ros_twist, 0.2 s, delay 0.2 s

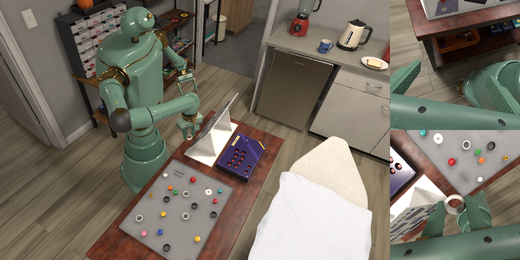R 446 -247 1065, -1 0 -100, -59 -81 0, 33. L 209 352 849, 49 -41 -77, -65 -76 0, 110. Base. Camera 740 -1016 1930, -23 67 -71, 93 35 3

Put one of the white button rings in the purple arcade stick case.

right_twist: {linear: {x: 0.143, y: -0.037, z: 0.091}, angular: {x: 0.00, y: 0.00, z: 0.00}}
right_gripper: {position: 0.000}
left_twist: {linear: {x: 0.000, y: 0.000, z: 0.000}, angular: {x: 0.00, y: 0.00, z: 0.00}}
left_gripper: {position: 0.110}
cmd_vel: {linear: {x: 0.000, y: 0.000}, angular: {z: 0.00}}
